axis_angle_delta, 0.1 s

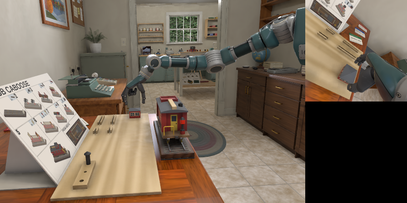R 690 -470 88, -1 1 -100, 97 -24 -2, 72, tips 15 3 124, 24 90 126, 6 90 125, -10 40 66, -21 39 60. Base. Camera 936 652 358, -28 -93 -23, -95 30 -3

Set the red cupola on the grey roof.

position: 0.0 0.0 -1.4; rotation: -0.64 -0.76 -0.03 0.6; gripper: 7.1; thumb: 0.0 0.1 0.0; index: 0.0 0.0 0.0; middle: 0.0 0.0 0.0; ring: 0.0 0.0 0.0; little: 0.0 0.0 0.0
base: 0.0 0.0 0.0
